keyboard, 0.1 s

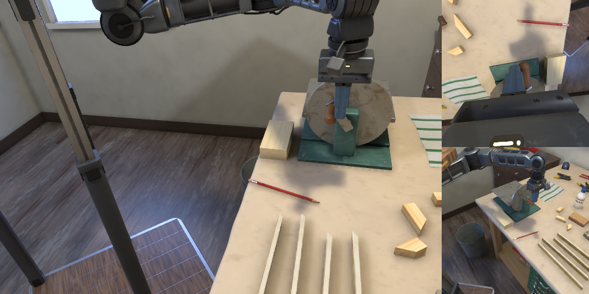R 209 366 619, 0 100 0, -95 0 30, 0. Camera 548, -6 57 82, 99 11 0

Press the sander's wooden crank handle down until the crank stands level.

> a8 f7 w3
